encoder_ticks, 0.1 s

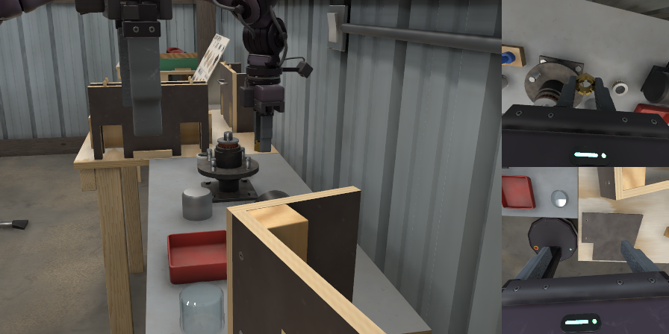R joints -5 135 21 118 -76 45 126, 391 -324 299, 0 0 -100, 14 -99 0, 110. L joints 110 19 -124 68 -72 27 145, 600 169 122, -1 0 -100, 12 -99 0, 28. Torso joints 702. Base. Camera 414 -759 382, 16 94 -31, 99 -17 1
1994,3585,2287,3386,1184,2559,3484,110,3297,2267,642,2823,1230,2358,3693,28,702,0,0,2048

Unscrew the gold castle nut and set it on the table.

1995,3584,2287,3387,1184,2559,3483,110,3234,2190,623,2711,1264,2369,3644,16,702,0,0,2048
